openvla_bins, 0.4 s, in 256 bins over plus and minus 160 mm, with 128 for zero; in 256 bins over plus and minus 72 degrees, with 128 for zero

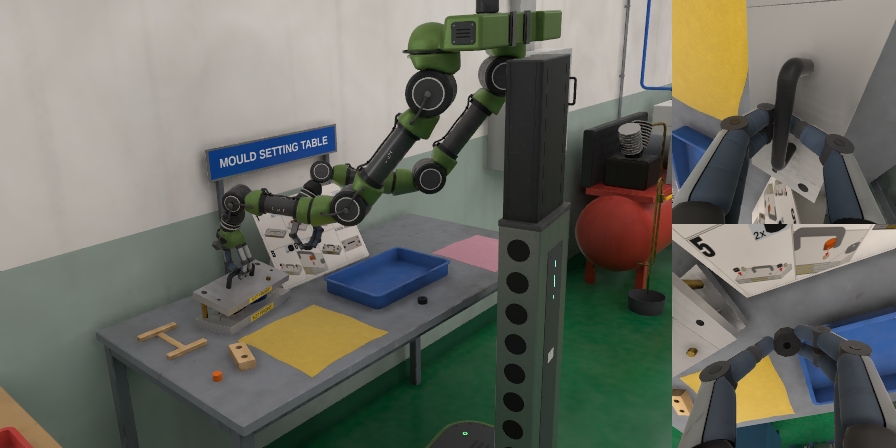R -95 65 2074, 5 95 30, 83 -21 52, 21, tips 0 -18 145, 12 19 146, -12 21 146. L -284 151 1930, 27 95 15, -82 15 55, 0, tips 0 4 143, 12 -1 145, -12 -1 144. Base. Camera 833, -5 -95 -30

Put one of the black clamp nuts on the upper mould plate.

128 128 128 128 128 128 13 128 128 128 128 128 128 128 128 128 125 135 132 128 128 128 0 128 128 128 128 128 128 128 128 128 128 128 128
